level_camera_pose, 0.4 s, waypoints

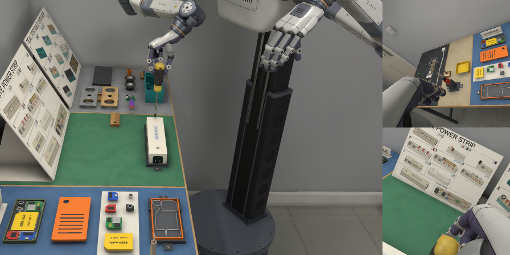R -49 614 1458, 3 96 -27, -99 -1 -15, 15, tips 15 26 124, 15 67 125, 6 45 63, -10 43 56, -22 41 51. L 254 380 1036, 0 100 0, 78 0 62, 96, tips 15 12 123, 21 -106 124, 4 -106 125, -13 -107 122, -28 -104 102. Base. Camera 846, 5 49 87, 100 -10 0
R488654614503596473401499485015t500500500i500500500m500500500r500500500l500500500 L564595509500600500578500562096t500500500i500500500m500500500r500500500l500500500 B500500500

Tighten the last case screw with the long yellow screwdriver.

R487651614513596476415499447001t502525492i503477492m500500501r500499501l501500502
